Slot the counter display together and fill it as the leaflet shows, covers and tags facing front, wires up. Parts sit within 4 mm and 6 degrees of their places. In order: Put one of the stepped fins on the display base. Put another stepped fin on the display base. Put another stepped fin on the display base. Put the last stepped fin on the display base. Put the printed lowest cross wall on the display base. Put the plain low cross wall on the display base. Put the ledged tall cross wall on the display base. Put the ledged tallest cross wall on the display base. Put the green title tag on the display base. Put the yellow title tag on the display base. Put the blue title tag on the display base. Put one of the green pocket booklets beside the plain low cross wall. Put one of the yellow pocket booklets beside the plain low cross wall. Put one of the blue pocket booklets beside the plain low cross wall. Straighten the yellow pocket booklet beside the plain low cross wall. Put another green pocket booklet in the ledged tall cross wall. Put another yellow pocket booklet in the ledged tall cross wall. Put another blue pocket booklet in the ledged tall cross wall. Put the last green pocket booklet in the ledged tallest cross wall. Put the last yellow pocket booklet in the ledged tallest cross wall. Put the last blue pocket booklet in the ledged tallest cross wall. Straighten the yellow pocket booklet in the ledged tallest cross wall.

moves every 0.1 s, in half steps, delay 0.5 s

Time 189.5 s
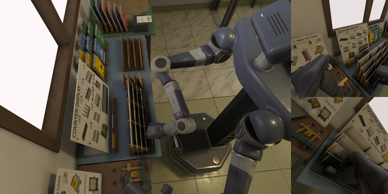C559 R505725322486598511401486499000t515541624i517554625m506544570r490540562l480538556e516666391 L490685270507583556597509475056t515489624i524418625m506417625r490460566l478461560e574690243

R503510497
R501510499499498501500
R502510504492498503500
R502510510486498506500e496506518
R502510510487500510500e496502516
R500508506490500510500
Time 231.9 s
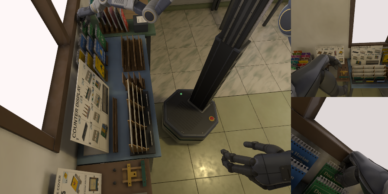C559 R395688496463593497408463491000t515536624i516558625m507543571r490540563l479540557e508647471 L557613280471583548591509540056t515489624i524418625m506417625r490460566l478461560e640619310

R507496501501500479500
R509496503504500473500m500500497r500501498l500501498
R509494503504500470500
R509494503502500472500
R509496503502500474500m500501499r499502499
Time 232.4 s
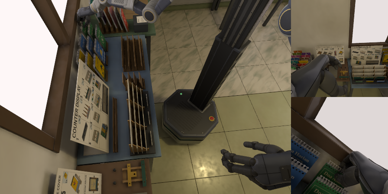C559 R395688496464593497407464491000t515536624i516558625m507544567r490540559l479540553e508647471 L557613280471583548591509540056t515489624i524418625m506417625r490460566l478461560e640619310

R506496503501500484500
hold
hold
hold
R501488501
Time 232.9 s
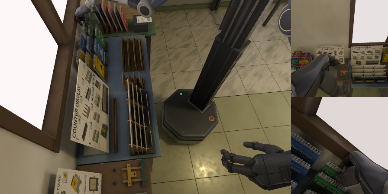C559 R398688496490599499401490490000t515537624i516557624m507544564r490541556l478541551e501641474 L557613280471583548591509540056t515489624i524418625m506417625r490460566l478461560e640619310

R501478501
R501472501
R501474501501500499500
hold
R501492499
hold
